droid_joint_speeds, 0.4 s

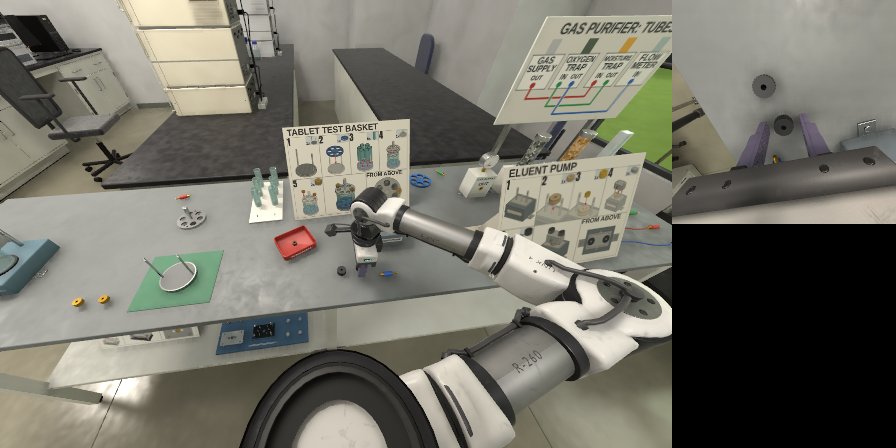R joints 73 94 -93 129 -88 85 -40, 613 -56 18, 0 0 -100, 100 9 0, 42. Torso joints 601. Base. Camera 251 3 558, 70 2 -72, 3 -100 0

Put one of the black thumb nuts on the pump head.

[-0.01, 0.00, -0.01, -0.01, -0.01, -0.01, 0.00, 0.98, 0.000, 0.000, 0.000, 0.000]
